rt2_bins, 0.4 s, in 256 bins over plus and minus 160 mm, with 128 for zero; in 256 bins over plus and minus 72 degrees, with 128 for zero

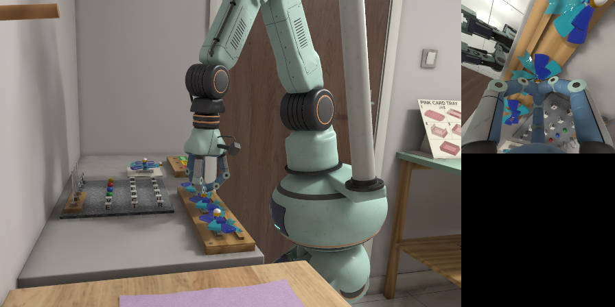R 265 197 61, 1 0 -100, 99 14 1, 0, tips 0 -6 131, 6 3 131, -5 3 131. Base. Camera 334 1022 314, -15 -97 -19, -99 14 4

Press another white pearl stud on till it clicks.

0 128 128 122 128 128 128 209 128 128 128 129 128 129 128 128 128 128 128 128
